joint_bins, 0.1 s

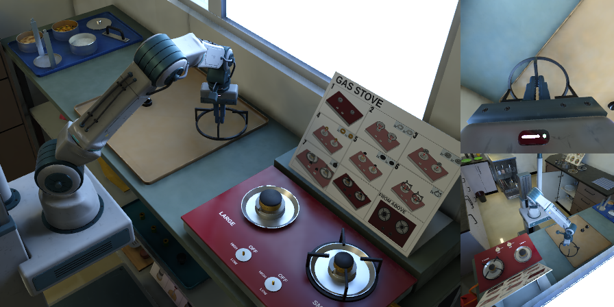R joints 28 43 48 97 -36 57 -14, 591 44 101, 0 0 -100, -72 69 0, 5. Torso joints 455. Base. Camera -189 -1023 1114, 46 60 -66, 79 -61 0

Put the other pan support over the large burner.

141 121 131 136 131 126 120 1 128 128 128 128
